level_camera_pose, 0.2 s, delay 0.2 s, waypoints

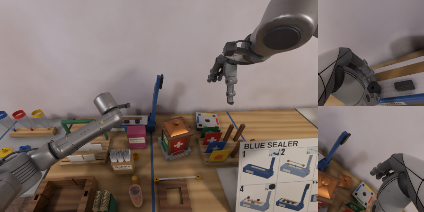R 192 258 390, 0 100 0, -10 0 100, 104, tips 9 -10 133, 25 112 135, 7 113 135, -11 113 131. L -242 584 566, 1 100 0, 39 -1 -92, 18, tips 16 -34 134, 25 -70 135, 7 -67 135, -11 -44 62. Base. Head -6 40. Camera 669, 0 65 76, 100 0 0
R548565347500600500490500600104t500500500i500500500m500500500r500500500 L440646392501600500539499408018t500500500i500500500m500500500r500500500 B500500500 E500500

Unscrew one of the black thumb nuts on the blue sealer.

L440645392500600500590500457004t500494499i500502499m500501499r500500499
